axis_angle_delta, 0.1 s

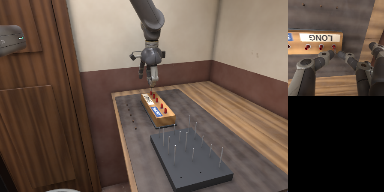R 642 178 125, 0 12 -99, 2 99 12, 7, tips 0 -16 176, 30 94 176, 0 14 178, -30 95 176. Camera 399 -584 397, 24 89 -40, 96 -27 -3

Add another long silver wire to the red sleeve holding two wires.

position: 0.0 0.0 0.1; gripper: 1.3; thumb: 0.0 -0.2 0.0; index: 0.0 2.0 -1.1; middle: 0.0 0.2 0.0; ring: 0.0 1.8 -1.0
